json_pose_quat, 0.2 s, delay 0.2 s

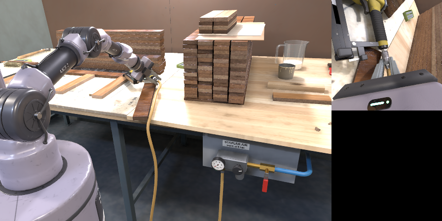R 580 585 819, 68 27 -68, 70 6 71, 19. Camera 153 -619 1259, 32 84 -43, 92 -39 -6
{"arm": {"position": [0.580, 0.585, 0.819], "rotation": [0.185, 0.591, 0.703, 0.351], "gripper": 0.019}}

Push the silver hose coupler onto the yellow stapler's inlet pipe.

{"arm": {"position": [0.579, 0.549, 0.818], "rotation": [0.150, 0.611, 0.705, 0.327], "gripper": 0.000}}
